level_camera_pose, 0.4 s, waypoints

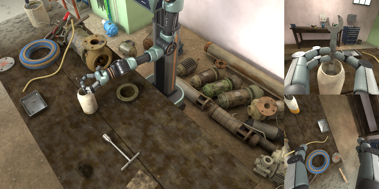R -680 600 1074, -20 81 -55, -85 -42 -31, 126, tips 0 -75 146, 12 74 147, -12 74 147. L -359 904 766, -88 7 -47, -47 0 88, 9, tips 0 15 130, 12 -11 131, -12 -11 131. Camera 1106, -4 79 61, 100 5 0
R330650518480581445415458469126t500500500i500500500m500500500 L410726441412507453453500588009t500500500i500500500m500500500

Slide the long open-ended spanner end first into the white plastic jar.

L410729442412507453453500588000t500493496i500506497m500506497
